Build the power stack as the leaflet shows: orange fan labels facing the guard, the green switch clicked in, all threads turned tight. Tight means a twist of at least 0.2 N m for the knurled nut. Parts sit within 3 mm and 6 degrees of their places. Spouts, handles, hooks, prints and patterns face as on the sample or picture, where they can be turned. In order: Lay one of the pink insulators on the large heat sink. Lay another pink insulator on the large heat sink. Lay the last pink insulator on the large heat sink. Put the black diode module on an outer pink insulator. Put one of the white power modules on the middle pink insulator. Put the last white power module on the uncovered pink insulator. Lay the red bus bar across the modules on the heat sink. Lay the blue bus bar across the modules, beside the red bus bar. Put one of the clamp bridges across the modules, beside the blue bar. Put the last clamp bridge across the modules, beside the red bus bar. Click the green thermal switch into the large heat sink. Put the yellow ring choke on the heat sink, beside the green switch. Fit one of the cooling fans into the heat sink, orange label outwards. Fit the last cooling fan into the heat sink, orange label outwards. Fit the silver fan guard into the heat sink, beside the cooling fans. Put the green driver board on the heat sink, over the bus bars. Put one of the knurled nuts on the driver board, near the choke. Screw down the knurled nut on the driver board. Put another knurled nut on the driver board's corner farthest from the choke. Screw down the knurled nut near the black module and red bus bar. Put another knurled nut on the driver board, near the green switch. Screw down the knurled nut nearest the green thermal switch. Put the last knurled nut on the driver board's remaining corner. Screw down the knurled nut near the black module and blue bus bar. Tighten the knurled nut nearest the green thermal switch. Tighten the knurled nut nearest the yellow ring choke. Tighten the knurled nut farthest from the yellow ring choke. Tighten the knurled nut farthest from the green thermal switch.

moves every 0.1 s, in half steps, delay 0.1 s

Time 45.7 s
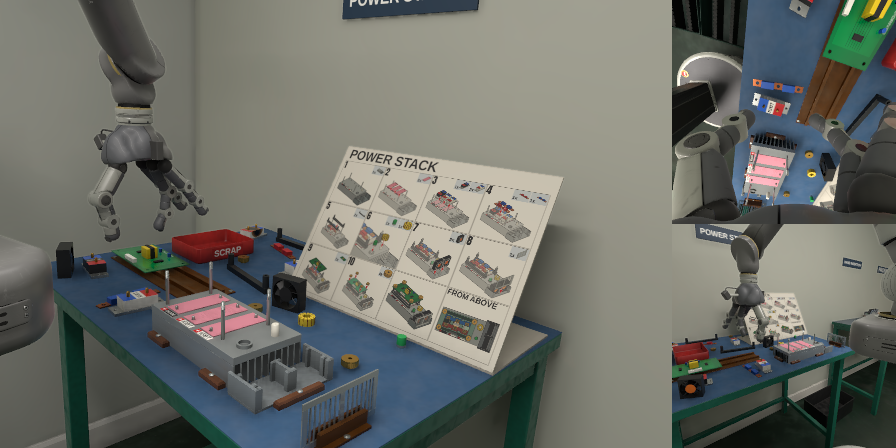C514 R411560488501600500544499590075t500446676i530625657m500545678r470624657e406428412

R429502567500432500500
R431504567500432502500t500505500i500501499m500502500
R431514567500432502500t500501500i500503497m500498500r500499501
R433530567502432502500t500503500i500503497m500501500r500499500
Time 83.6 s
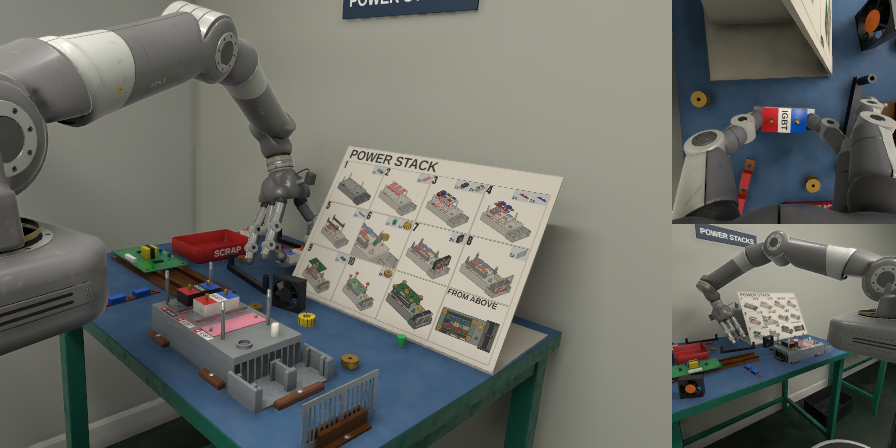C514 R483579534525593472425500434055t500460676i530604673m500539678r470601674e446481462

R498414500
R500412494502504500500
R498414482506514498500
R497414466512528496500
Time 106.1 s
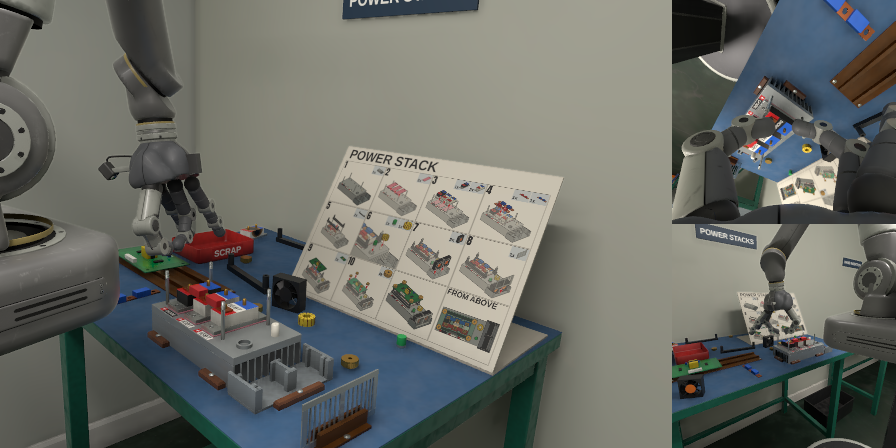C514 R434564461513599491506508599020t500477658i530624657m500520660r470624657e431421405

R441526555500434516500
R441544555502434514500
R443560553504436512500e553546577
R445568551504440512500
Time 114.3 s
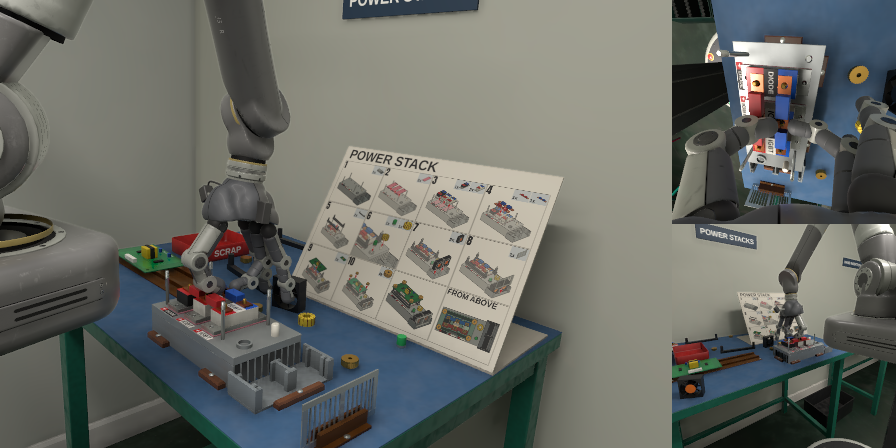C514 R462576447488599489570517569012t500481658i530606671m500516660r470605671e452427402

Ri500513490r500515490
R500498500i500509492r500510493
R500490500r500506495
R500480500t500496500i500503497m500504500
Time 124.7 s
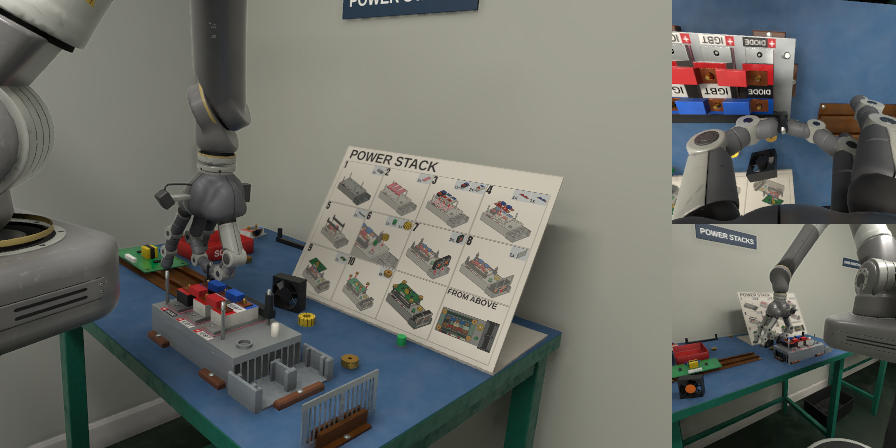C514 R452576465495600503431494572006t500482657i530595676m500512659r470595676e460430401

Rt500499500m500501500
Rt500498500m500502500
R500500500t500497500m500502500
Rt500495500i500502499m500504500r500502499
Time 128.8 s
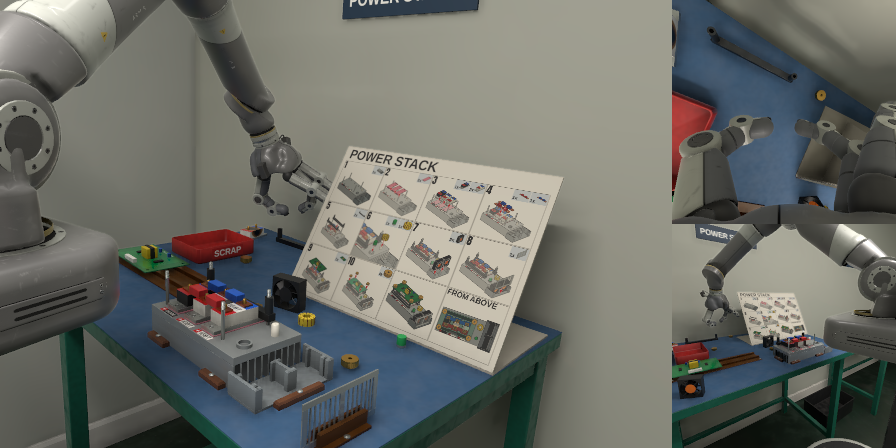C514 R483567557538589524585477452026t500475657i530622659m500524660r470624657e437457456

R555504557532554505500
R549512547528544504500
R541522533522534502500
R530542517514520500500e510538518
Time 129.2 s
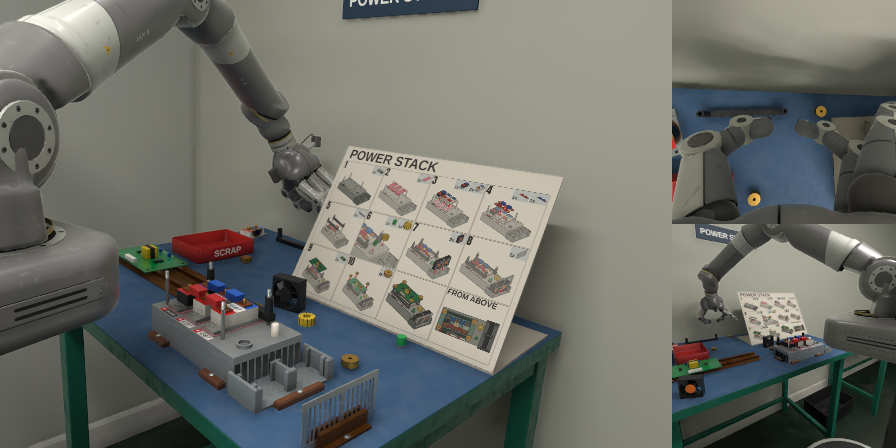C514 R494569567544586527562493422026t500475657i530622659m500524660r470624657e436468463

R522556502
R518560494502502500500
R514552494
R508534496
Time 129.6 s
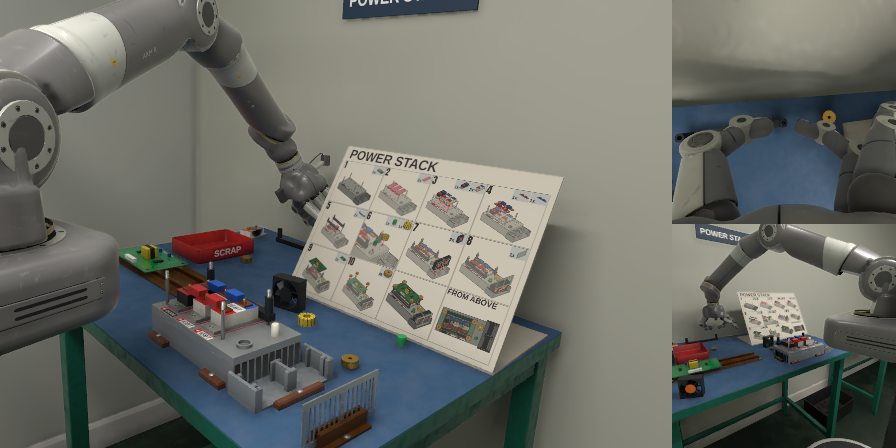C514 R498582568545585528559495420026t500475657i530622659m500524660r470624657e439476466

R502516498
hold
R500502500
hold
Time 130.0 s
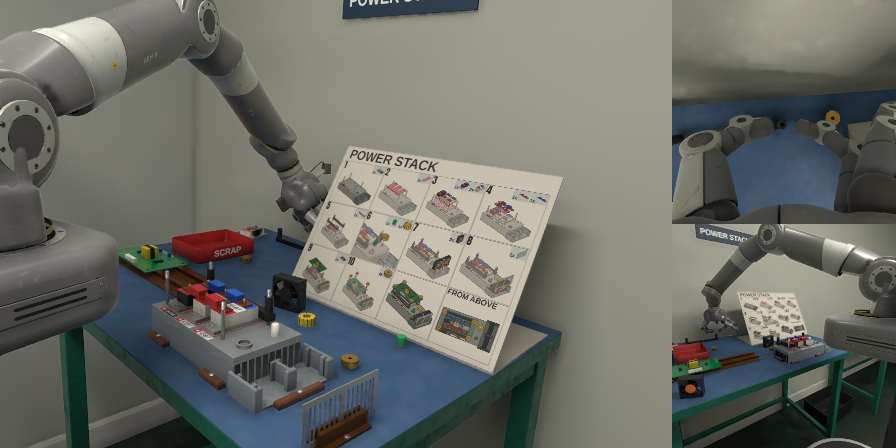C514 R498584567545585528559495420026t500475657i530622659m500524660r470624657e439477467

hold
hold
R500502500500498500500
R502506500
R502514500
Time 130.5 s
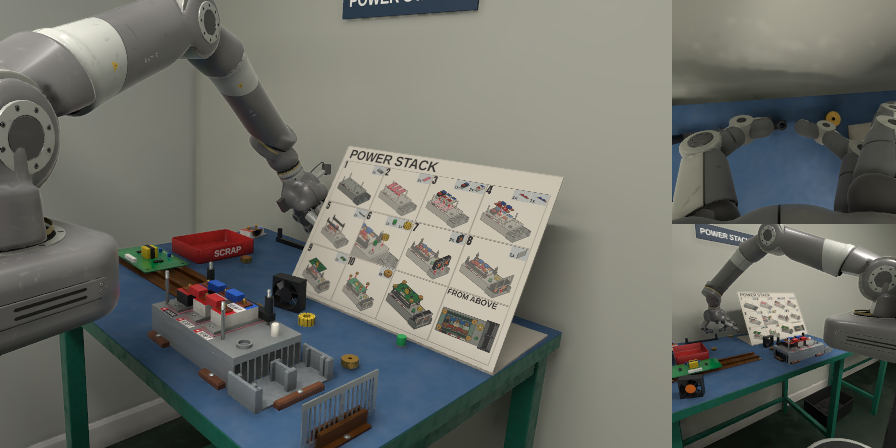C514 R498584567545585528560495420026t500475657i530622659m500524660r470624657e439477467

R502522500
R500524500
R500522500
R500516500
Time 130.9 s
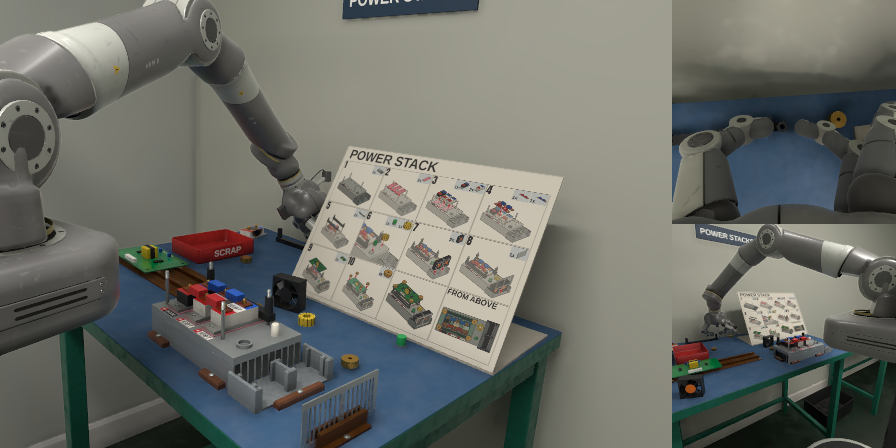C514 R499589567545585528560495420026t500475657i530622659m500524660r470624657e439480468

R500508500
hold
hold
R502500500t500505500i500502498m500496500
Rt500506500m500495500
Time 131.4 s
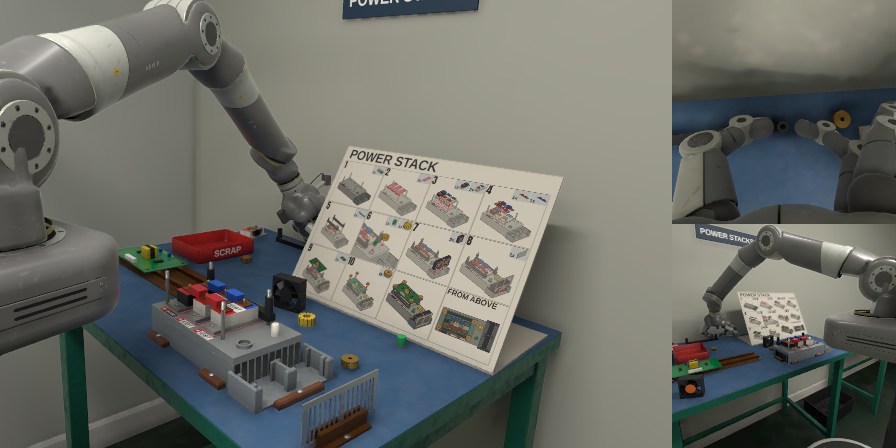C514 R498590568545585528560495420025t500475657i530622659m500524660r470624657e439481468

Rm500495500
Ri500503497m500495500
Rt500502500m500495500
Rt500497500m500495500
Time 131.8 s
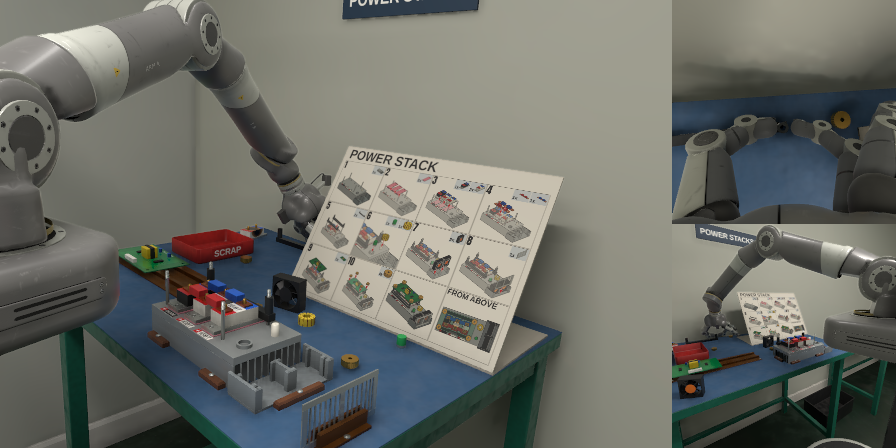C514 R499591568545585528560495420014t500480658i530621660m500518660r470624657e439481468

Rm500495500
Rm500495500
Rt500503499m500496498r500499501
Rt500510496i500500499m500489493r500496504
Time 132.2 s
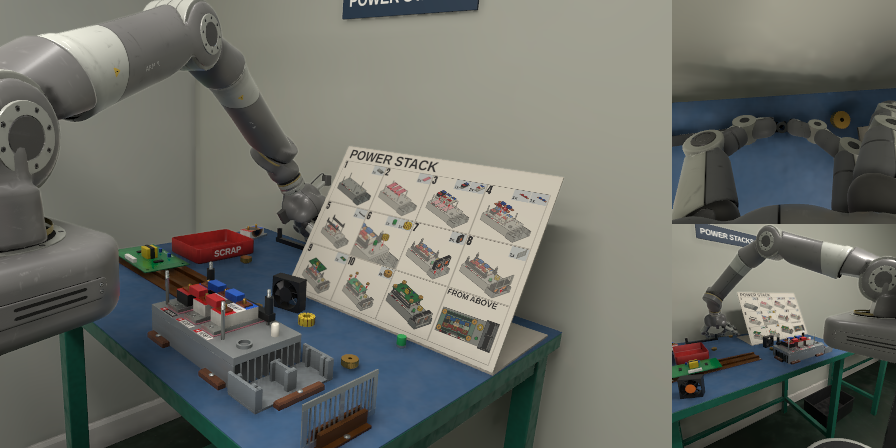C514 R499591568545585528560495420011t500477658i530621661m500512660r470624657e439481468

Rt500515493i500497503m500482487r500493506
Rt500514493i500494505m500481487r500492506
Rt500514493i500494505m500479487r500492506
Ri500493505r500492506
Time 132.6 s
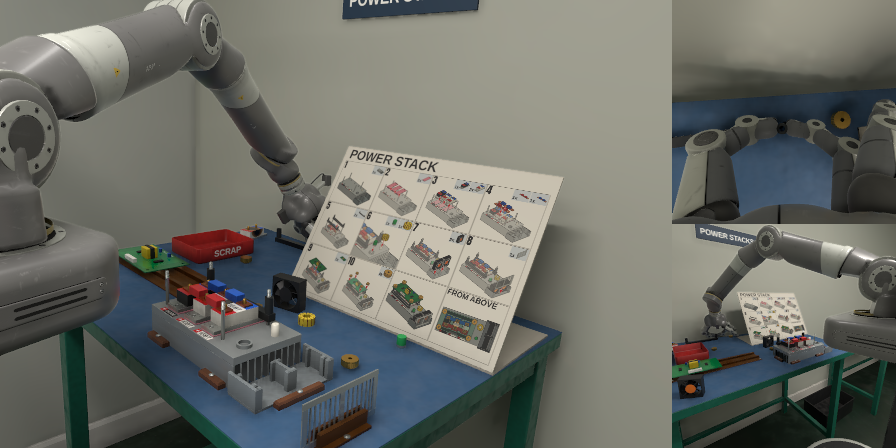C514 R499591568545585528560495420007t500481657i530616665m500511659r470617663e439481468

Ri500494504r500492505
Ri500496503r500492505
Ri500495503r500492505
R500498500r500492505
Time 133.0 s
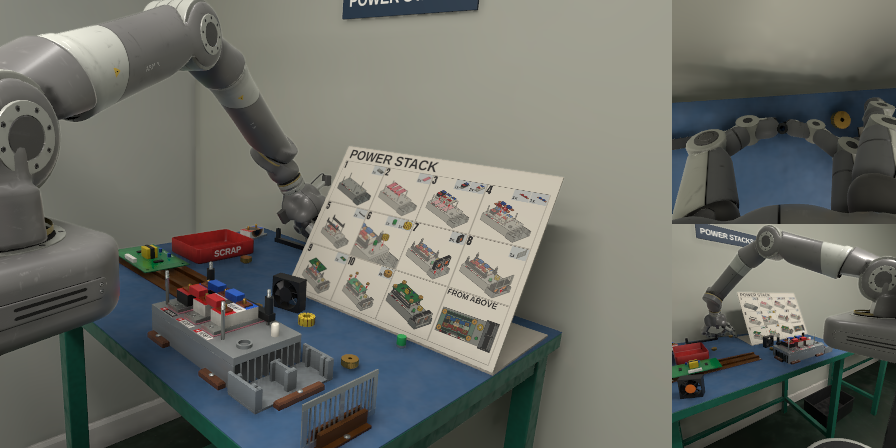C514 R499591568545585528560495420006t500482657i530609669m500511659r470608669e439481468

R500492500i500498501r500492505
R498482500i500497501r500491504
R492458500500498500500
R482434500498494500500i500496502r500495502
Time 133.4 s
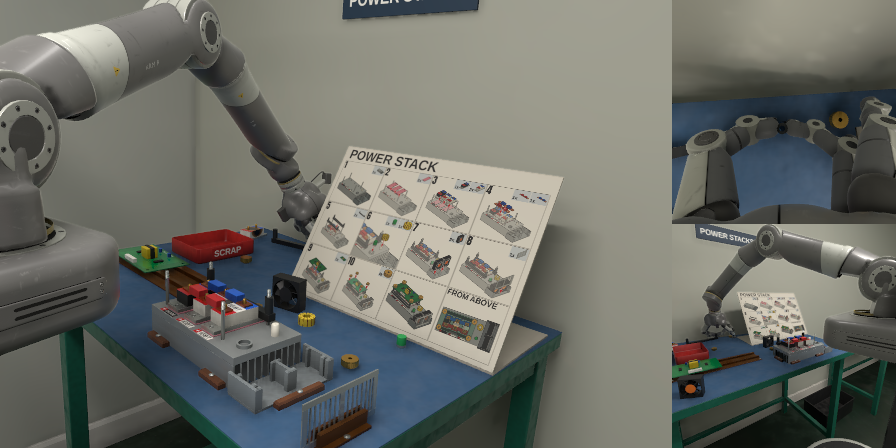C514 R498588568545585528560495420006t500482657i530604672m500511659r470598675e439478467

R466418487490486500500i500494503
R450412473482476502500
R435414457472460504500
R425422441464448505500i500497501e513422444
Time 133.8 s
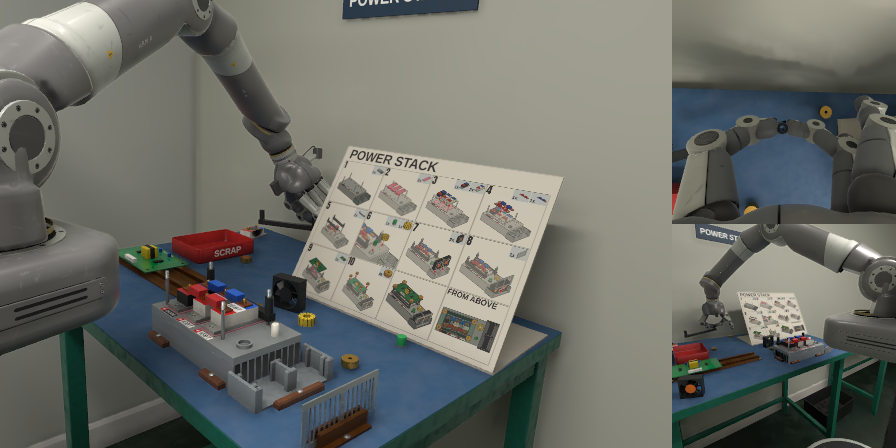C514 R490570564541587526571488431006t500482657i530598675m500511659r470595676e437462459

R427446429464440507500
R431470423464438509500i500497501
R435488421466436509500
R439496419468434511500
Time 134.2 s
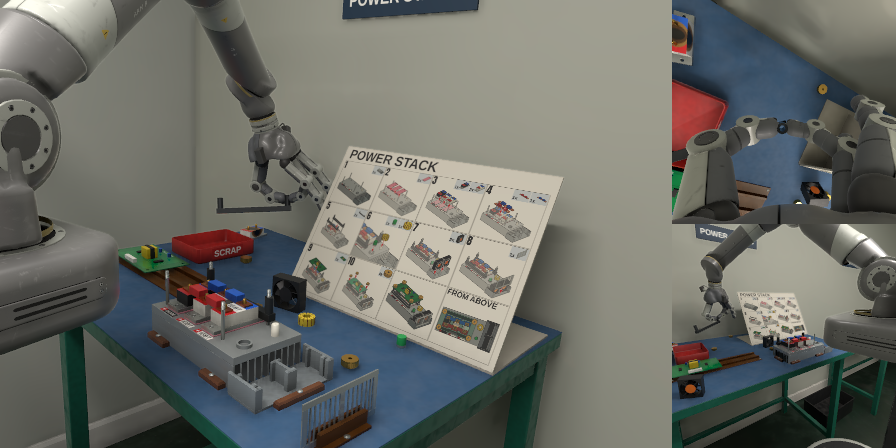C514 R474559548527595518594478475006t500482657i530595676m500511659r470594676e440448447

R443500415470434515500
R447500415474434518500
R449500415478434518500e535478453
R452500411480432520500
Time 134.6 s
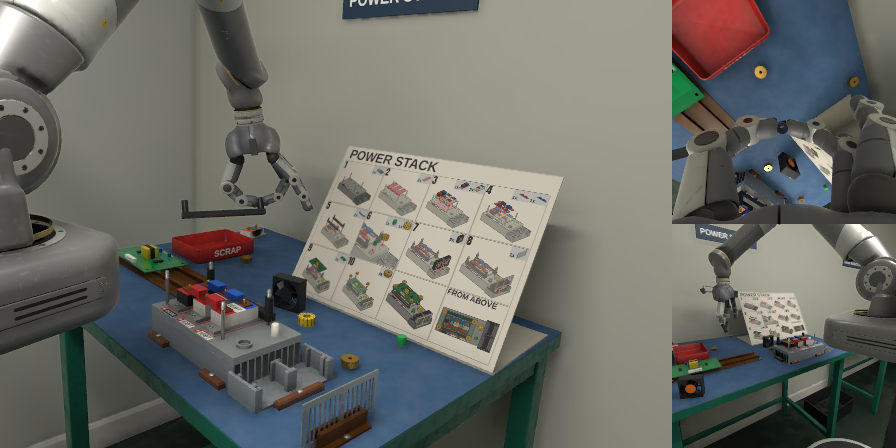C514 R461559529511599508595487529006t500482657i530594676m500511659r470594676e446441437

R458500409482432522500
R460500409484432522500
R460502407486432524500
R464500405490432526500
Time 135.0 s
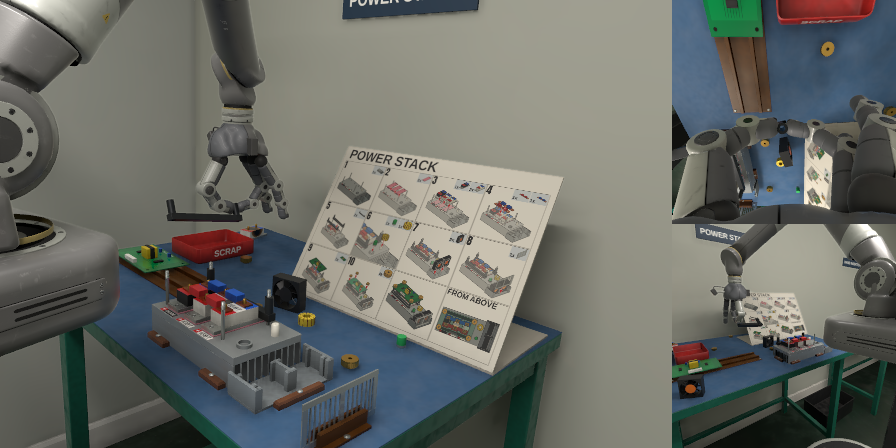C514 R451559509496600498568504573006t500482657i530594676m500511659r470594676e451436426

R468500403492434528500
R470500403495434530500e541496453
R472502401497434532500e543500449
R478502400499436532500e539502449
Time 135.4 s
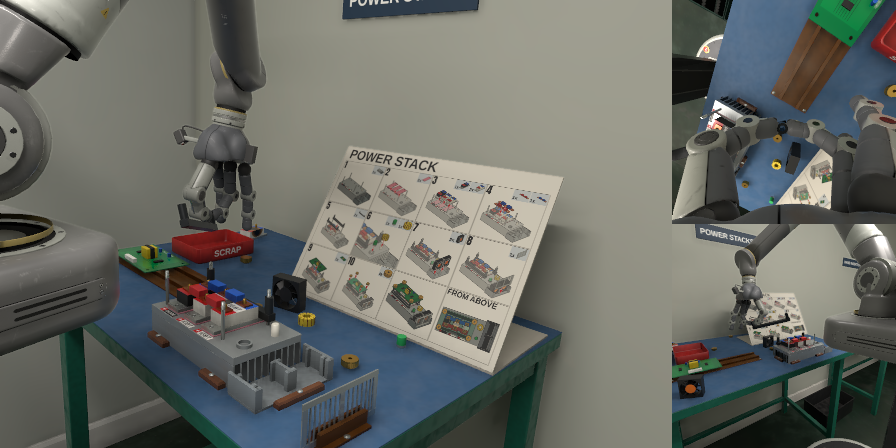C514 R443559487480597488520516597006t500482657i530594676m500511659r470594676e458434414

R480502398503436534500
R480500398505438536500
R484500400507440536500
R488502408507446534500
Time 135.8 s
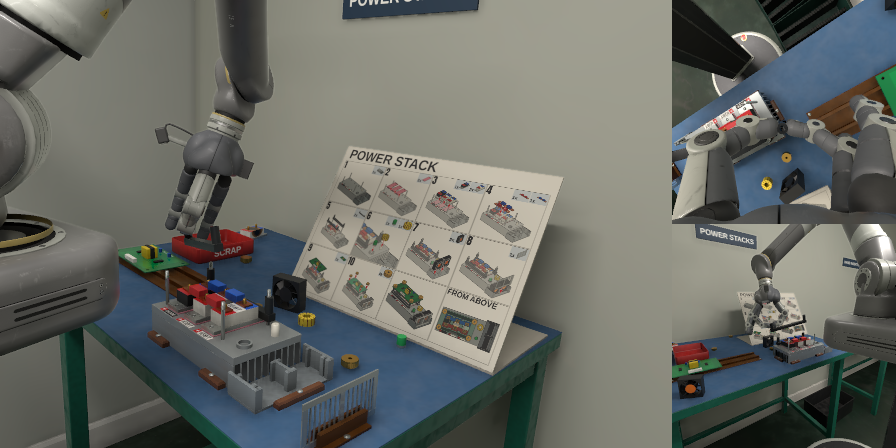C514 R439559464465591478469511594006t500482657i530594676m500511659r470594676e465434401

R493502430506462526500
R497500456504476518500
R496504478502486510500
R498508492
